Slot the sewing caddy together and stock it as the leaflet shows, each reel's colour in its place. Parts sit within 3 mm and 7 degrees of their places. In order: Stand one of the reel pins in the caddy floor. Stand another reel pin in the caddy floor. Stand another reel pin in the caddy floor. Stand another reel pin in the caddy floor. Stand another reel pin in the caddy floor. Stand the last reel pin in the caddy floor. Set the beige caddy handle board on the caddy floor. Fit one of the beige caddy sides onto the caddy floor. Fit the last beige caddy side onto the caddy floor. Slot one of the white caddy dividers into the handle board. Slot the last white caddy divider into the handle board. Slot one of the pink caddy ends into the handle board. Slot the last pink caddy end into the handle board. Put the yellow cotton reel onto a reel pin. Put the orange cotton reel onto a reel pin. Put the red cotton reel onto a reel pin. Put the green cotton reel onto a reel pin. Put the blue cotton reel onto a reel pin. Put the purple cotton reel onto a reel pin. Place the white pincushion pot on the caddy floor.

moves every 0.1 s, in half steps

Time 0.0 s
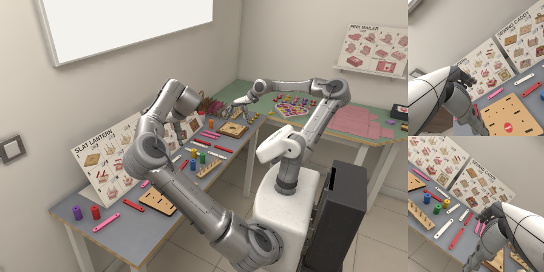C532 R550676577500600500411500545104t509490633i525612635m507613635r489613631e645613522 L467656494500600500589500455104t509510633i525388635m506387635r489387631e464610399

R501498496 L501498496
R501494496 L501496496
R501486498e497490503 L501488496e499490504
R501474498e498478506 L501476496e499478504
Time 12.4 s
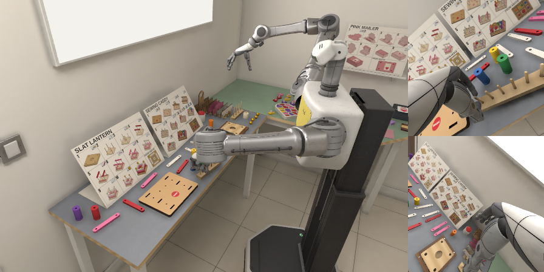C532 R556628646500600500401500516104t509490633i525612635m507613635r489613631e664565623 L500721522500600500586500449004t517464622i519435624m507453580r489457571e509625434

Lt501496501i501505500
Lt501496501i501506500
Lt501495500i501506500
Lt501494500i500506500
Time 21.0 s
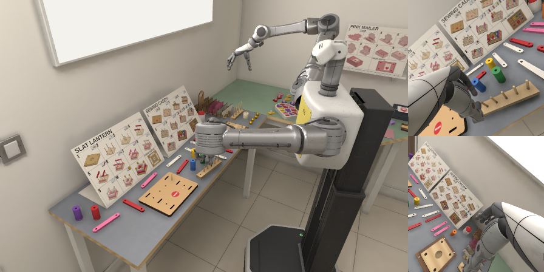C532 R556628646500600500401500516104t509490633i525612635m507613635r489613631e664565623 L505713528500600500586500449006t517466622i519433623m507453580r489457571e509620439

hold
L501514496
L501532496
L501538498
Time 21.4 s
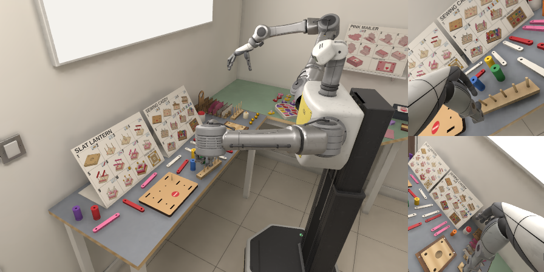C532 R556628646500600500401500516104t509490633i525612635m507613635r489613631e664565623 L505716528500600500586500449006t517466622i519433623m507453580r489457571e509623439

L501532498
L502516499
hold
L503498497
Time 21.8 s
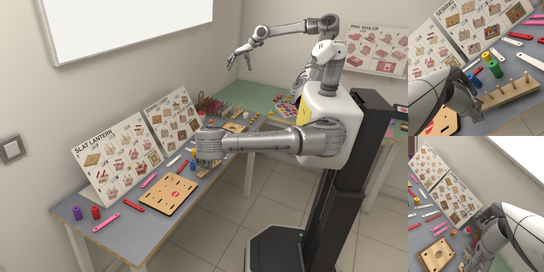C532 R556628646500600500401500516104t509490633i525612635m507613635r489613631e664565623 L505721528500600500586500449006t517466622i519433623m507453580r489457571e509626440

hold
hold
hold
Lt501497500i500503500
Lt501495500i500504500
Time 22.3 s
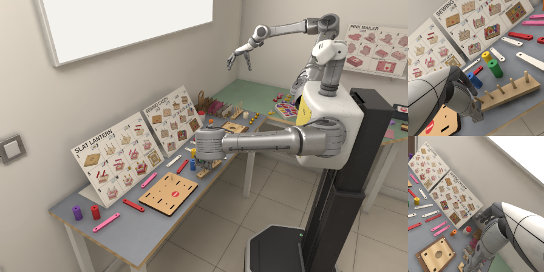C532 R556628646500600500401500516104t509490633i525612635m507613635r489613631e664565623 L505721528500600500586500449004t517464622i519435624m507453580r489457571e509626440

Lt501495500i500505500
Lt501495500i501505500
Lt501495500i501505500
Lt501495500i501505500
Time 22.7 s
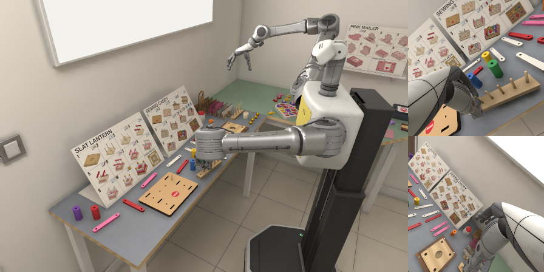C532 R556628646500600500401500516104t509490633i525612635m507613635r489613631e664565623 L505721528500600500586500449000t518459623i519439624m507453580r489457571e509626440

Lt500499499i500502499
Lt500496498i500504497m500500498r500499498
Lt501493496i501507495m500500496r500500497
Lt500493497r500500497
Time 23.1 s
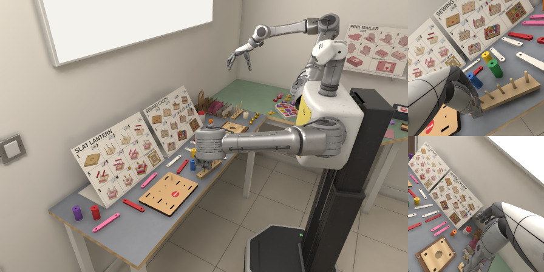C532 R556628646500600500401500516104t509490633i525612635m507613635r489613631e664565623 L505721528500600500586500449000t518458622i519441623m507453577r489457569e509626440

L501490498t500493498m500500497r500500497
L501472498t500493498m500500497r500500497
L502454499t500493498m500500497r500500497
L502438499t500493497m500500497r500499497
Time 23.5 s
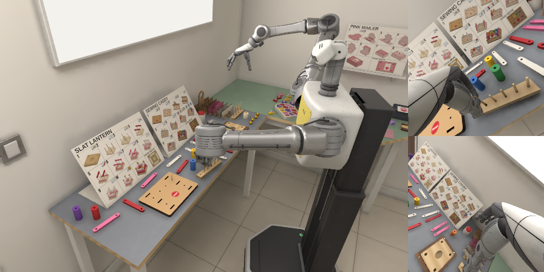C532 R556628646500600500401500516104t509490633i525612635m507613635r489613631e664565623 L505714528500600500586500449000t518458622i519441623m507453573r489456565e509623439

L502436499t500493497m500500497r500499497
L501444498
L502464499498500499500t500493498m500500497r500499498
L501484498
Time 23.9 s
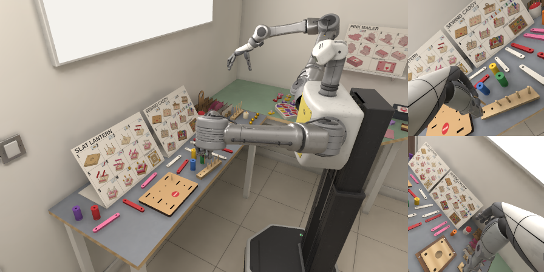C532 R556628646500600500401500516104t509490633i525612635m507613635r489613631e664565623 L505704528500600500586500449000t518458622i519441623m507453570r489455562e509614438

L501494498
Lt500493498m500499499r500499499
hold
Li501507497m500499499r499501502
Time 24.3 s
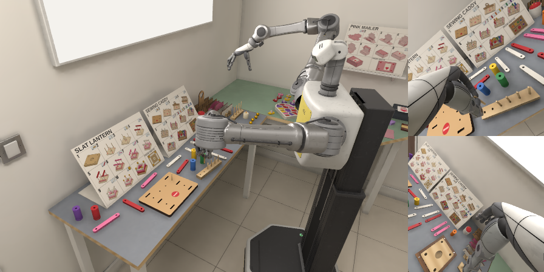C532 R556628646500600500401500516104t509490633i525612635m507613635r489613631e664565623 L505704528500600500586500449000t518458622i519440623m507452568r489454561e509614438

Lr499501502
hold
Lr500501502
hold
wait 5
